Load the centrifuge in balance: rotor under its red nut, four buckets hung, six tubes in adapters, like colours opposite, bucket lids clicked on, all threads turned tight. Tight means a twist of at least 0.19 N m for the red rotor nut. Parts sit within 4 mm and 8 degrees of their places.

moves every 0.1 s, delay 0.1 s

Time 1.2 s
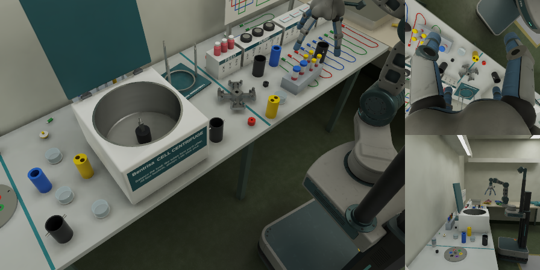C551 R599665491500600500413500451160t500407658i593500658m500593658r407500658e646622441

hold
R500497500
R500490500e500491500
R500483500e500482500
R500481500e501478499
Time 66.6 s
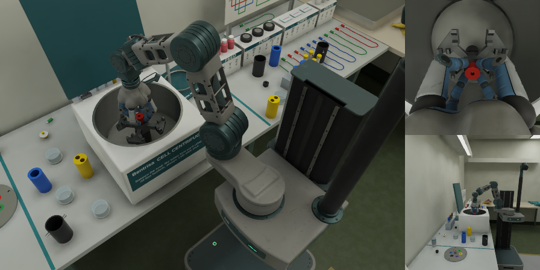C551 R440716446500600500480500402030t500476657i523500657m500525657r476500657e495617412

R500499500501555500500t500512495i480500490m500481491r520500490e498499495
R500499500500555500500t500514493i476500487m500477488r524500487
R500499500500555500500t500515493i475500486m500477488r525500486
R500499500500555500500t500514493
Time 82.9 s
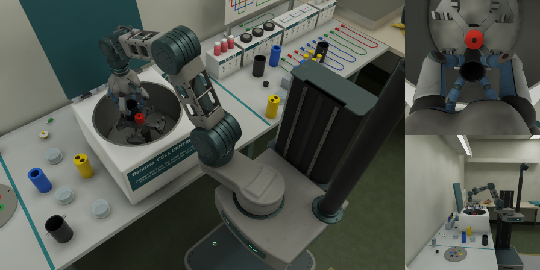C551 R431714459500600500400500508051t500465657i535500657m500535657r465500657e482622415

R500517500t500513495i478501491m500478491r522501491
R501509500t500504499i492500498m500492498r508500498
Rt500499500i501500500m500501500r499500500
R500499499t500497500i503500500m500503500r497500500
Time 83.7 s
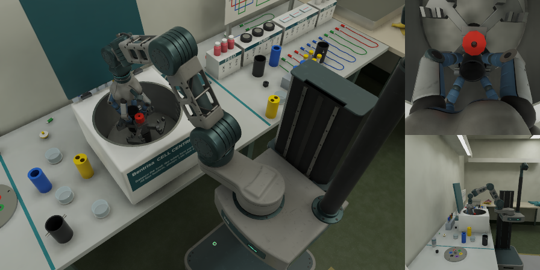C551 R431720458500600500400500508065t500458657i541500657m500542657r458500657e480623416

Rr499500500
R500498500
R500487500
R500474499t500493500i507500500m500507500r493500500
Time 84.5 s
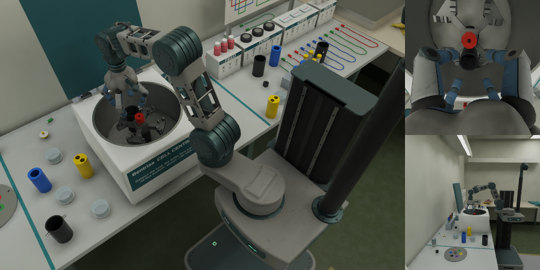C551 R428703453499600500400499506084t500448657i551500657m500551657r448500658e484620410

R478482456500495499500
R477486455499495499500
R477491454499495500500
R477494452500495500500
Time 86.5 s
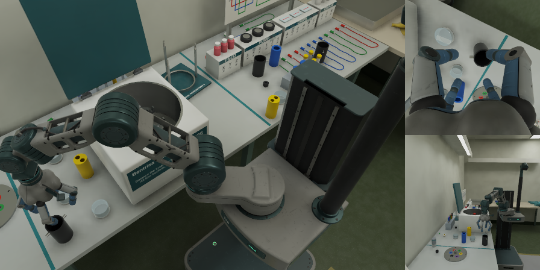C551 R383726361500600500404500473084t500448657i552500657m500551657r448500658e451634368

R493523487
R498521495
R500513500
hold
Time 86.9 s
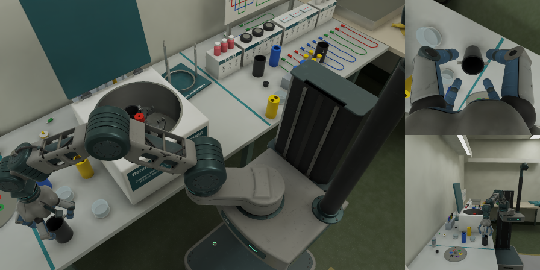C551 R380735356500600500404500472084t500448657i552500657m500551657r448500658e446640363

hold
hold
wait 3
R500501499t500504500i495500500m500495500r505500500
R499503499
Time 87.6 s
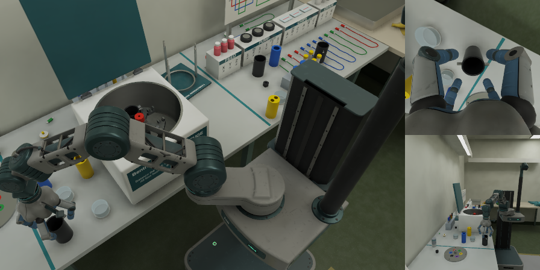C551 R380736356500600500404500472084t500448657i552500657m500551657r448500658e446640363

R499505499t500505500r505500500
R499505500t500504501i495500500m500495500r505500500
R500505500t500504500r504500500
R500505500t500502500r504500499e498504504
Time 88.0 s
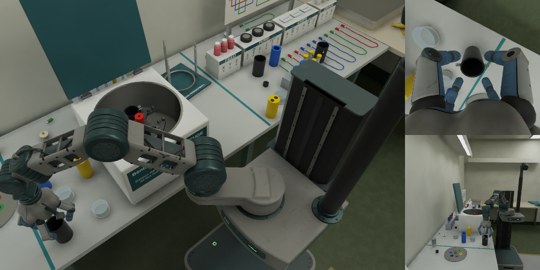C551 R380738356500600500404500472073t500454657i546500657m500546657r454500658e445641363

R500505500t500508498i487500497m500487497r514500497
R500505501t500503500i495500499m500495499r506500499
R500505499t500508498i488500497m500488497r512500497
R500505500t500497501i506500502m500506502r493500502
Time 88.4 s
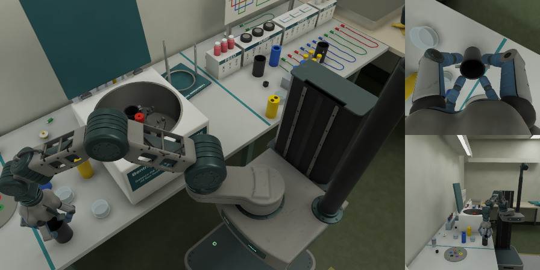C551 R380740356500600500404500472059t500459657i538500656m500537656r463500656e444642364

R500504500t500503501i504500502m500503502r496500502
Rt500501500i498500500m500498500r503500500
R500501500t500510497i483500495m500483495r518500495
Rt500517494i471500489m500471489r529500489
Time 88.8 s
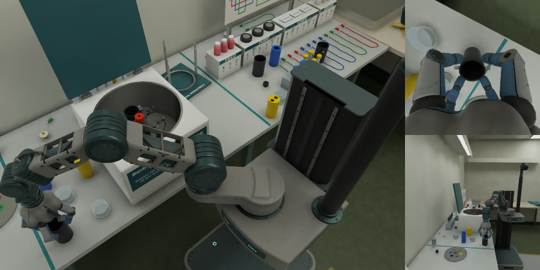C551 R380741356500600500404500472057t500462657i539500657m500537657r462500657e444643364

Rt500518493i471500488m500472488r528500487
Rt500517494r527500488
hold
hold
R501486500
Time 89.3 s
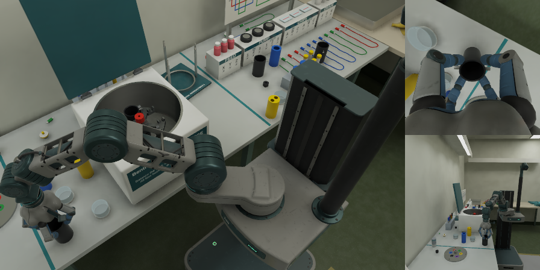C551 R380741356500600500404500472051t500464656i536500656m500534656r465500656e444643364

R502472502
R508462508500502500500
R515459516500503499500
R519456522500503499500
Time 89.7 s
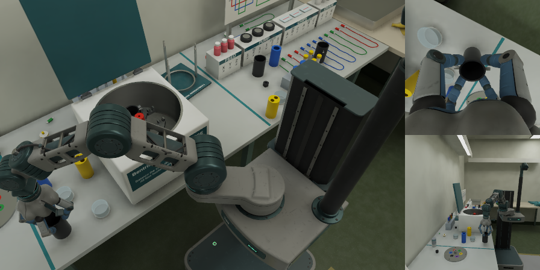C551 R381732357499600500404499472051t500464656i536500656m500534656r465500656e448638365

R521454524500503500500
R522454524500504500500
R523454524500504499500
R523454525500504499500
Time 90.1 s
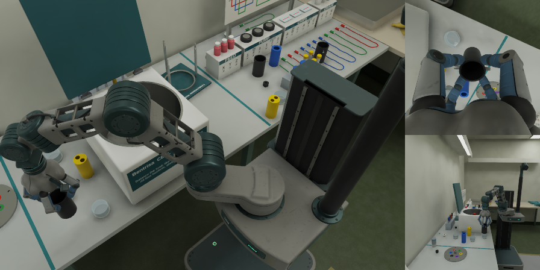C551 R390713367499600500403499477051t500464656i536500656m500534656r465500656e459627371

R523454525500504499500
R524455526500504499500
R525456527500504499500
R527460530500504499500
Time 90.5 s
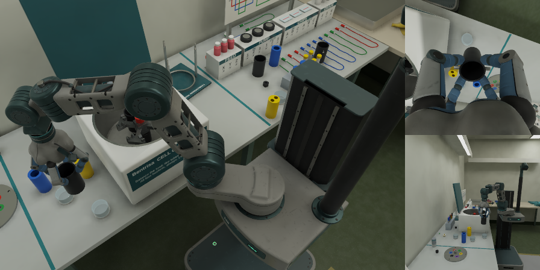C551 R400694378500600500401500483051t500464656i536500656m500534656r465500656e472619376

R530465533500504500500
R533473536500505500500
R535480539500506499500
R536487541500506499500e529495515
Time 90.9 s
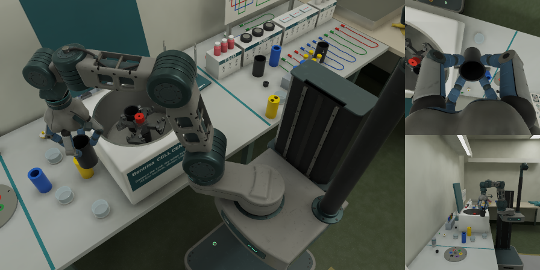C551 R412679391499600500401499490051t500464656i536500656m500534656r465500656e484615381

R538493541500506499500e529496514
R539498542500507499500e528497511
R538501541500507500500e526498509
R536505540500506500500e523499509
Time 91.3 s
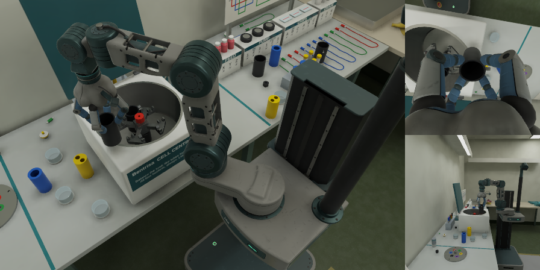C551 R428676409500600500400500499051t500464656i536500656m500534656r465500656e497613387

R536509539500506499500
R534513538501506499500
R531518535501505500500
R523526525500504500500
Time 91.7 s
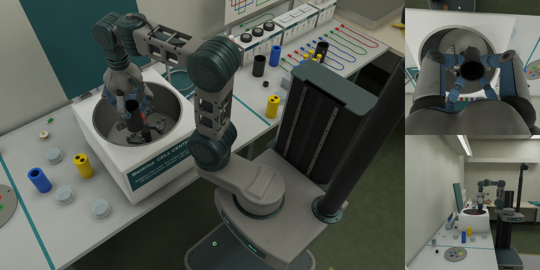C551 R443680426500600500400500508051t500464656i536500656m500534656r465500656e506613390

R514531515
R506530506501501499500
R502525501
R500514499
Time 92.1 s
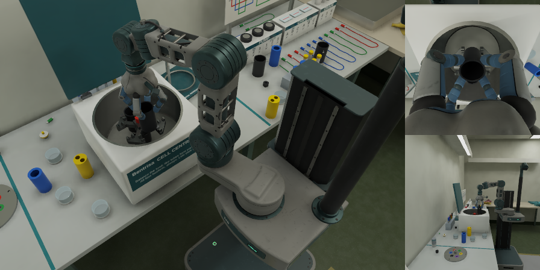C551 R451692434500600500401500512051t500464656i536500656m500534656r465500656e508613392

Ri473499488r527499488
Ri473499488r527499488
Ri473499488r527499488
Ri473499488r527499488
Ri473499488r527499488
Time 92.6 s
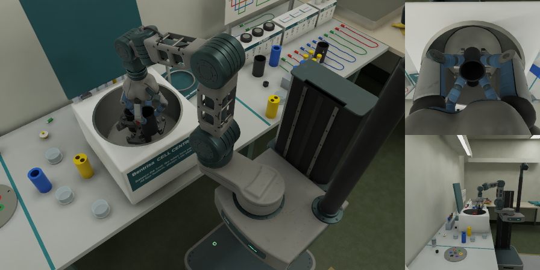C551 R451696433500600500401500512051t500464656i536500656m500534656r466500656e507613392

Ri473499488r527499488
Rt500516495i473499488r527499488
Ri473498488r527499488
Ri473498488r527498488
Ri473498488r527498488
R500501500500497500500i473498488r527498488
R499502500500495500500i473498488r527498488
R499502499500494500500i473498488r527498488
R499501499500494500500i473498488r527498488
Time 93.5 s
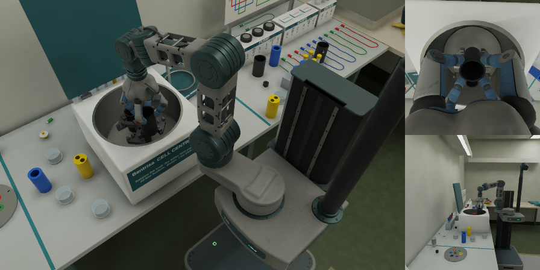C551 R450696434500600500400500508051t500464656i536500656m500534656r466500656e507613393

R500502499500496500500i473498488r527498488
R500503500i473498488r527498488
R500504500i473498488r527498488
R500504500i473498488r527498488
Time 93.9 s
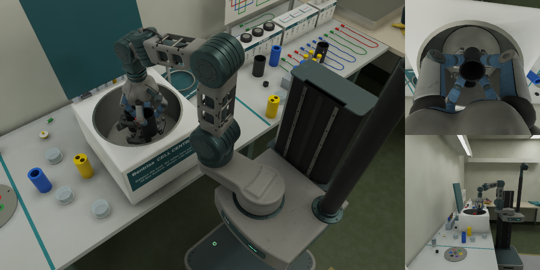C551 R450697433500600500400500503051t500464656i536500656m500534656r466500656e507613393

R500503500i473498488r527498488
R500503500i473498488r527498488
Ri473498488r527498488
Ri473498488r527498488
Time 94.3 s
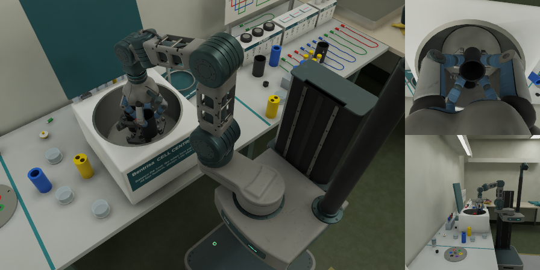C551 R450699433500600500400500503051t500464656i536500656m500534656r466500656e506613393

Ri473498488r527498488
Ri473498488r527498488
R500500499i473498488r527498488
R501502499i473498488r527498488
R501505499i473498488r527498488
R501512500i473498488r527498488
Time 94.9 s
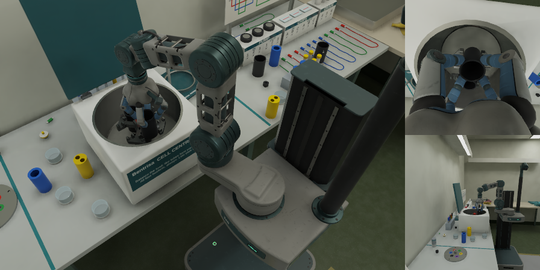C551 R450700433500600500400500503051t500464656i536500656m500534656r466500656e507613393

R500519500i473498488r527498488
R500524500i473498488r527498488
R500525500i473498488r527498488
R500525500i473498488r527498488
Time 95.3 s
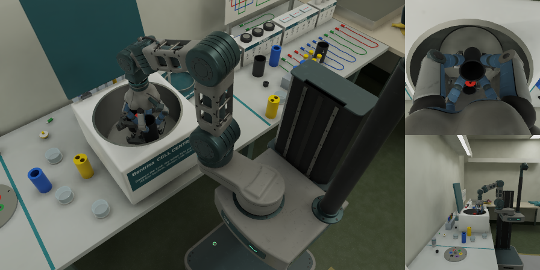C551 R450707433500600500400500503051t500464656i536500656m500534656r466500656e504613395

R501524500i473498488r527498488
R501521500i473498488r527498488
R500517500t500512496i479498492m500479492r521498492
R500510500t500504499i493499498m500493498r507499498
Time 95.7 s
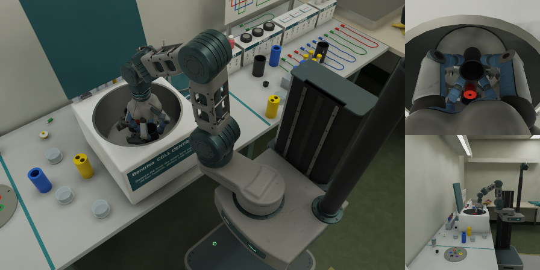C551 R450718433500600500400500503051t500464656i536500656m500534656r466500656e500614398

Rt500499500i501500500m500501500r499500500
Rt500497500i503500500m500503500r497500500
Rt500496500i504500500m500504500r497500500
hold
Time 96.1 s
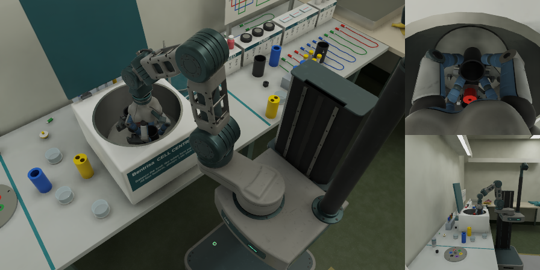C551 R450720433500600500400500503057t500461656i539500656m500537657r463500657e499614399

Rt500499500m500503500r497500500
Rt500499500i502500500m500503500r496500500
Rt500498501i502500501m500503501
R500498500i502500501m500503501r497500501
R500488500
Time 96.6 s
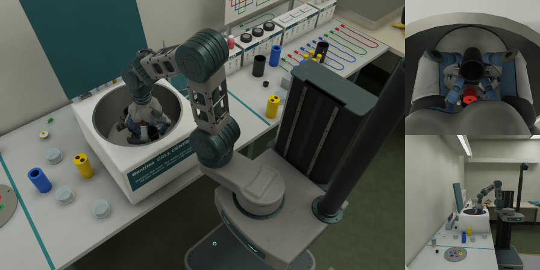C551 R450720433500600500400500503064t500458657i542500657m500541657r458500657e499614399

R501476500t500493500i507500500m500507500r493500500
R503467502500501500500t500491500i509500500m500510500r491500500
R506464505499502500500
R512467510499504500500m500505500
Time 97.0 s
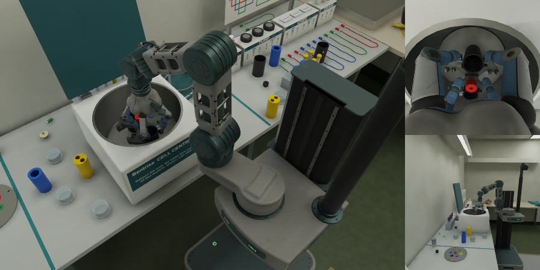C551 R451709434500600500400500504080t500450657i549500657m500549657r451500657e503613396

R519473515500506500500e518500499
R522481518500507500500
R523487519500507500500
R521490517500507499500
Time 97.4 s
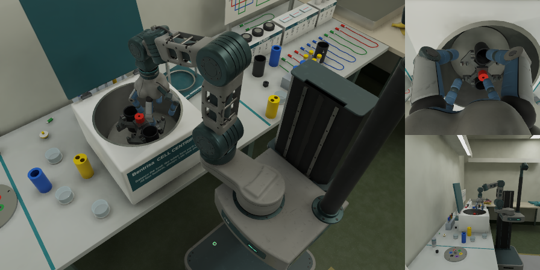C551 R459699440499600500401499512084t500448657i551500657m500552657r449500657e511613394

R521491516500507499500
R526493521500508500500
R531495525500510500500
R532498525500510500500
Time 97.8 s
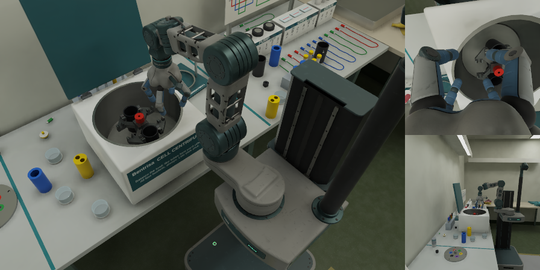C551 R469696448500600500403500524084t500448657i551500657m500552657r449500657e514613395

R528501522500509499500
R519505515500506499500
R510509508500503500500
R504507503
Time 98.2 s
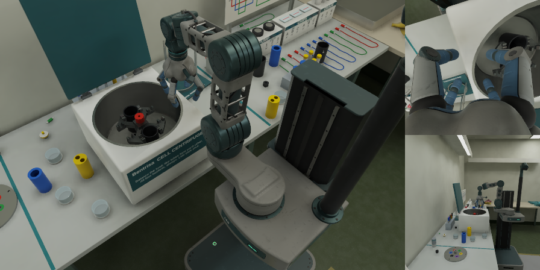C551 R480697457500600500406500534084t500448657i551500657m500552657r449500657e517613397

hold
hold
hold
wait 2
B494500500
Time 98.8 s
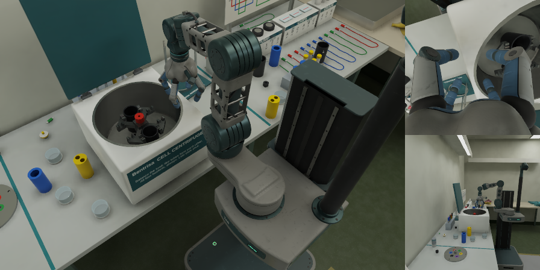C551 R480698457500600500406500535084t500448657i551500657m500552657r449500657e517613398

B483500500
B471500501
B461500501
B452500502
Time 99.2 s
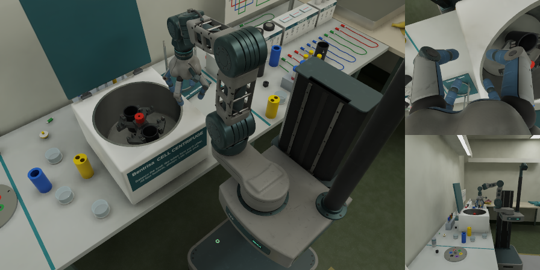C551 R485698461500600500406500534084t500448657i551500657m500552657r449500657e522613402

B444500502
B439500502
B437500502
B436500502
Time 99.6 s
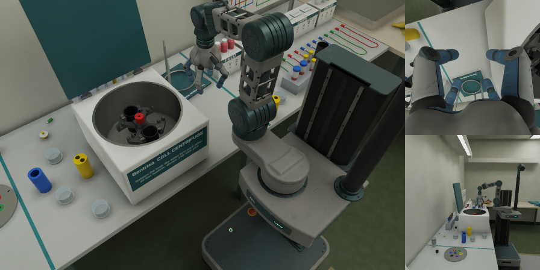C551 R503698476500600500406500534084t500448657i551500657m500552657r449500657e540613418

B438500502
R500500500 B442500502
B448500502
B456500502
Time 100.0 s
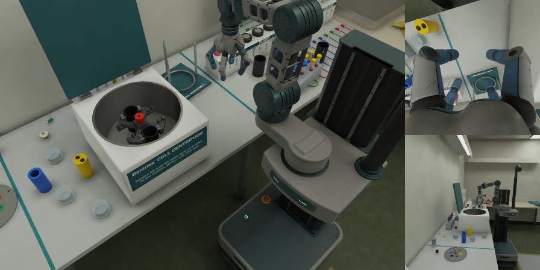C551 R524698494500600500406500534084t500448657i551500657m500552657r449500657e561613435

B466500502
B477500501
B489500500
B494500499
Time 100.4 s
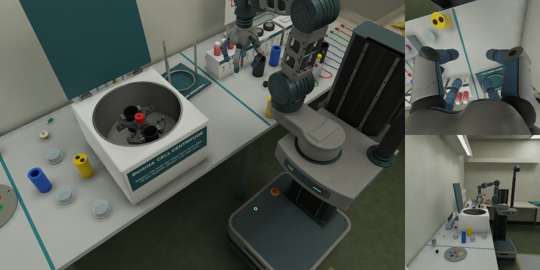C551 R535698504499600500406500533084t500448657i551500657m500552657r449500657e573613445

B488500498
B476500498
B464500497
B455500495
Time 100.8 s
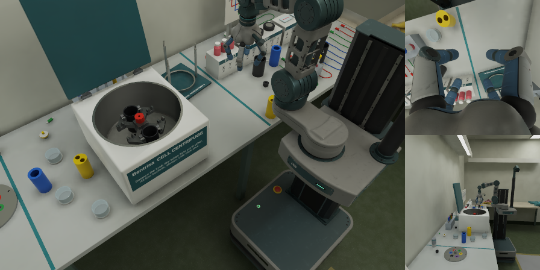C551 R540698508500600500406500533084t500448657i552500657m500552657r449500657e577613449

B447500494
B441500494
B437500494
B436500494
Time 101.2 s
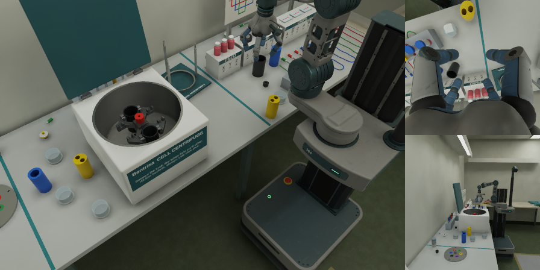C551 R558698524500600500406500535084t500448657i552500657m500552657r449500657e595613465

B437500494
B441500495
B446500495
B453500495
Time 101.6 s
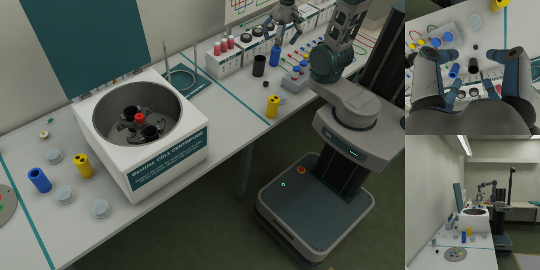C551 R581698542500600500407500536084t500448657i551500657m500552657r449500657e617613483

B462500496
B473500497
B485500499
hold
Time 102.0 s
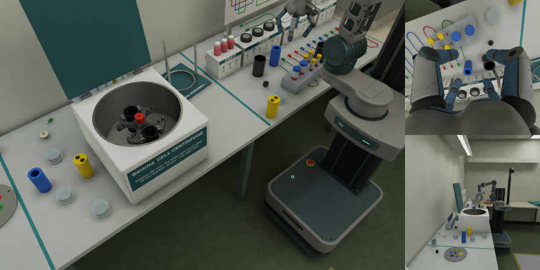C551 R596698554499600500407500537084t500448657i551500657m500552657r449500657e630613494

hold
R501493501 B500500500
R506488504500502500500
R515497510500505500500
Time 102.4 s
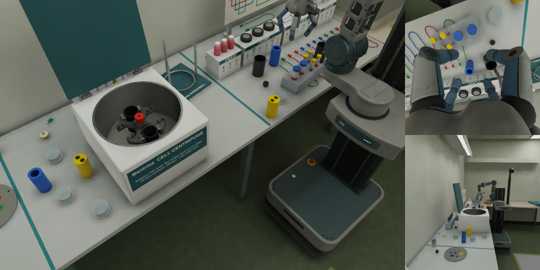C551 R597697555500600500407500537084t500448657i552500657m500552657r449500657e632613495

R523510515500507500500
R530520521500508500500
R536525525500510500500
R538527526500511500500
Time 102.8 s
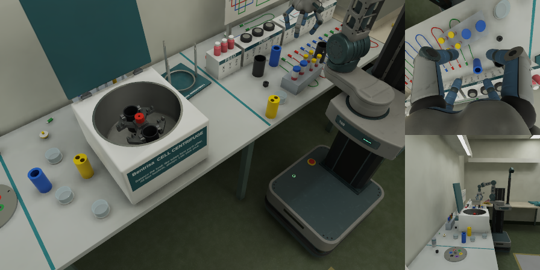C551 R608701563499600500412500547084t500448657i552500657m500552657r449500657e633613501

R538527526500511500500
R537527526500511500500
R537527526501511499500
R537527526501511499500
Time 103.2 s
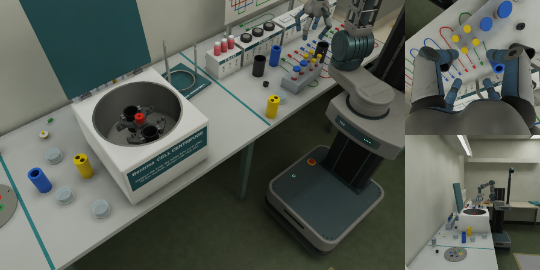C551 R622711573499600499420500559084t500448657i552500657m500552657r449500657e635614510

R538526526501511500500
R538526526501511500500
R536527525500511500500
R529525521500509500500
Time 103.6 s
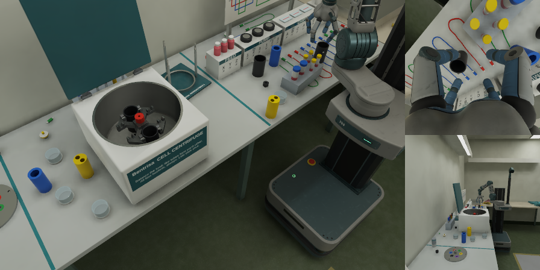C551 R638723584499600499430500572084t500448657i552500657m500552657r449500657e640617525

R522522515501506499500
R512520508501503499500
R504519502
R500512500
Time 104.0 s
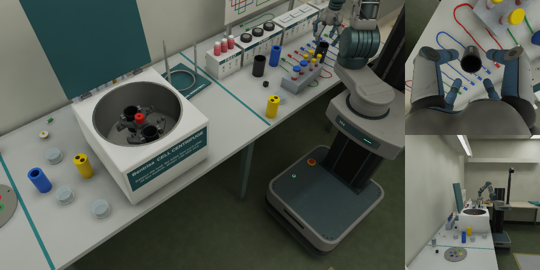C551 R647733590500600499438501578084t500448657i552500657m500552657r449500657e645621536

R499504500501500500500
hold
hold
hold
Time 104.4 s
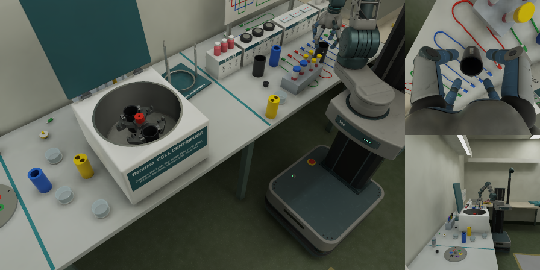C551 R647736591500600500438500578084t500448657i552500657m500552657r449500657e645622538

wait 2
R500501500t500505500i495500500m500495500r505500500
R501503500
R502505500i495500500m500495500r505500500
R502505499t500505500i495500500m500495500r505500500
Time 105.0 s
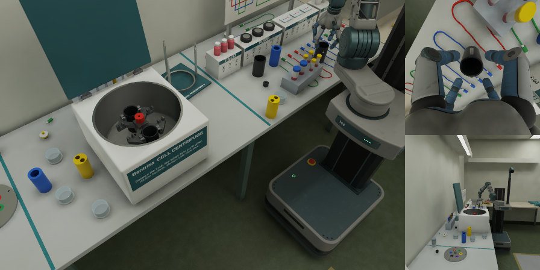C551 R648737591500600500438500578077t500452657i548500657m500548657r452500657e645622538

R501505499t500503499i496500499m500496499r504500499
R500505500t500509498i486500497m500486497r514500497
R499505500t500503500i495500499m500495499r505500499
R499504500t500508499i487500497m500487497r513500497
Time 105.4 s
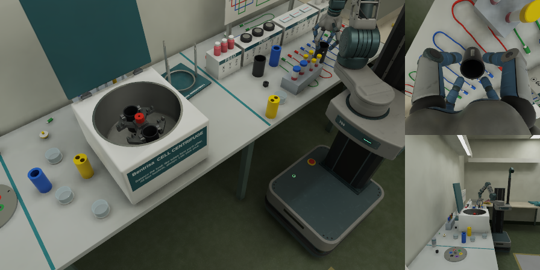C551 R648739591500600500438500578061t500459656i539500656m500540656r461500656e645623539

R500504500t500497502i506500502m500505502r494500502
R500505500t500496501m500506502r493500502
R500505500t500501500i498500500m500498500r503500500
Rt500512497i482500495m500483495r518500495
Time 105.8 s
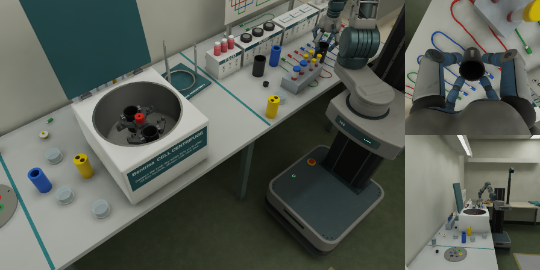C551 R648741591500600500438500578064t500458657i541500657m500541657r458500657e645624541

Rt500520493i470500489m500471489r530500489
R500500500500501500500t500499501i501500501m500501501r500500501
Rt500506499i490500497m500491498r511500497
Rt500513496i478500492m500479493r522500492
